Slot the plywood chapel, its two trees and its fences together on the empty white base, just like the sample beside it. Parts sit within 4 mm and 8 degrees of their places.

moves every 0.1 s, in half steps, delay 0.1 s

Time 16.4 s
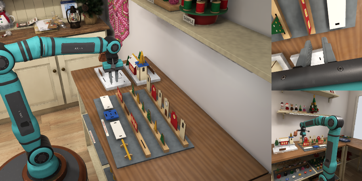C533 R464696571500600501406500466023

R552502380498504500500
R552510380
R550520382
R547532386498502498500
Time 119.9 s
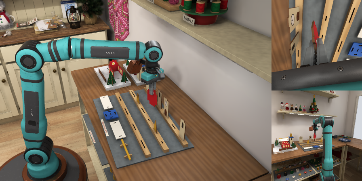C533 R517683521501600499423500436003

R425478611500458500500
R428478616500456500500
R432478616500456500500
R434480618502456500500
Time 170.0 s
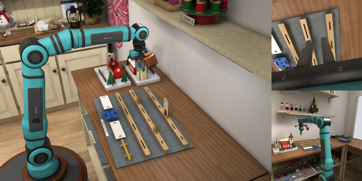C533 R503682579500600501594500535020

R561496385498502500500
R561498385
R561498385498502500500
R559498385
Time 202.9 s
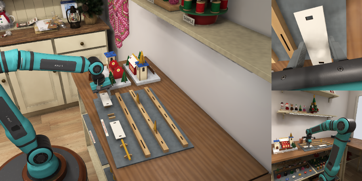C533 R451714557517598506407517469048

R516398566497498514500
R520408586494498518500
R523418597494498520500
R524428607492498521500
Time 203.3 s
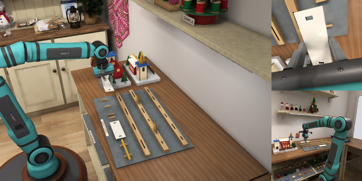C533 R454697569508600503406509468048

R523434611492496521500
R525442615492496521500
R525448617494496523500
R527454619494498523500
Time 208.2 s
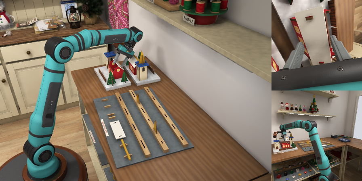C533 R465700637449583479423445468058

R525450508
R529440507
R522444498
R512456481502500498500
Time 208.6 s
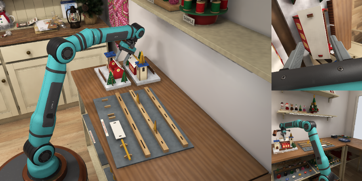C533 R469693639449583479423445468058

R503466450503500494500
R498472419505500490503
R498476393505502488500
R500478377505502486500
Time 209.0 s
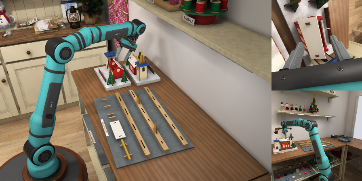C533 R471687632451585481421447468061

R500486371505502486500
R499492369505502486500
R499502369506502484500
R499506367504502484500
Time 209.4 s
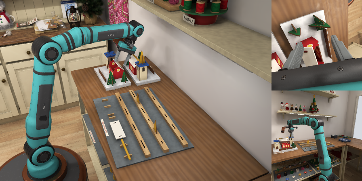C533 R471685610458589485417455467061

R499510367504502484500
R499514369504502484503
R499518369506500484500
R499520369506500484500
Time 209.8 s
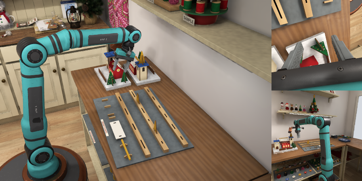C533 R471687587466593488413464467064

R499520369503502486500
R500522371503502486500
R500524371504502484500
R500524371504502484500
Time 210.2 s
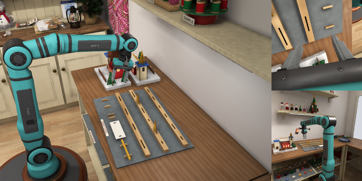C533 R471691564474596491410472467064

R499524369504502484500
R498526371504502484500
R498528371504502484500
R500528371503502486500
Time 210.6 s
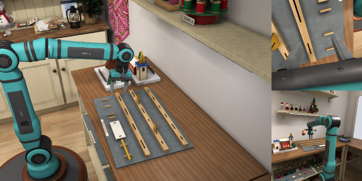C533 R471695541482598495407482468064

R500528371503500486500
R500532371503500486500
R498536373504502484500
R500540377504502484500
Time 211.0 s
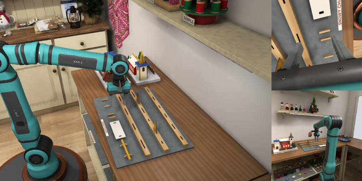C533 R471701518491600498406490468064

R501550392501502486500
R501554410501502490500
R500552442
R499542470
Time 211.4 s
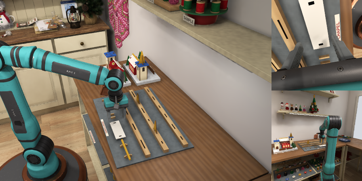C533 R471710498499600500405499469064

R499526490498500498500
hold
hold
hold
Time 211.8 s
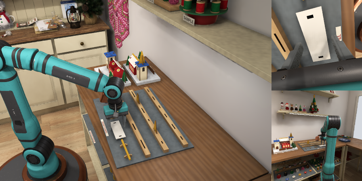C533 R471716495500600500405500469064

hold
hold
R498498502
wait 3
R498508502
R498518502
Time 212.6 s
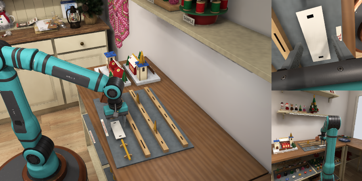C533 R471716495500600500405500469064

R498522502
R498518500
R498510500
hold
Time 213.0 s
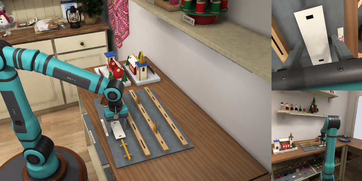C533 R471720495500600500405500469064

R498500500
hold
hold
R498498500500500500460
R498498500500500500460
R498498500500500500460
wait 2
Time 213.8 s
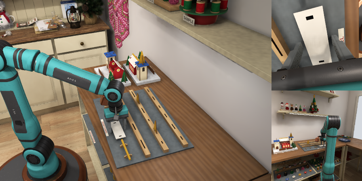C533 R471720495500600500405500469064

R498496500500500498460
R498496500500500498490
R498496500500500500490
R498498500500500500490
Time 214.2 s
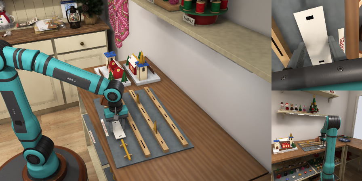C533 R471720495501600500405500469049

hold
hold
hold
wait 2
R495484506
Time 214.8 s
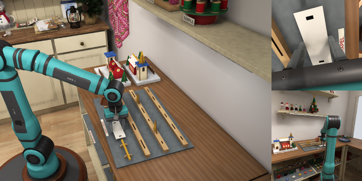C533 R471720495500600500405500469049

R495472514502500498500
R490458537503500494500
R488452565503498488500
R483448595506498484500
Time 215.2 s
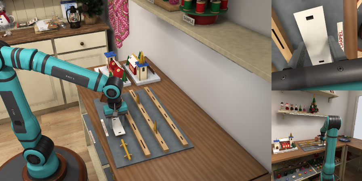C533 R471716499502600501405502469049

R479450611506498482500
R478452620508498481500
R478456624508498481500
R476456626510498481500
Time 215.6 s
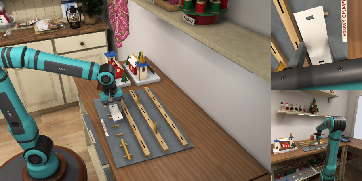C533 R467707518513599503406513468049

R476456626510496481500
R476458626510496479500
R478458626510496479500
R478460626510498479500
